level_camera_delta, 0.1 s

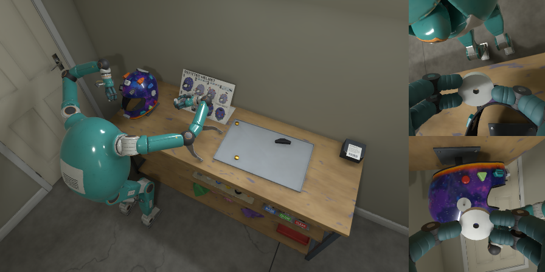R -254 1205 1256, -91 27 31, -33 -5 -94, 30, tips 0 -26 130, 12 21 131, -12 22 130. L -672 1138 1215, 5 85 -52, -67 42 62, 31, tips 0 24 129, 12 -23 131, -12 -23 131. Base. Camera 2211, -4 79 62, 100 5 0

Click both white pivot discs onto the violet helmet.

R500500500500500500485t500515493i500489495m500488495 L500500500500500500485t500486492i500512495m500510497 B499524500
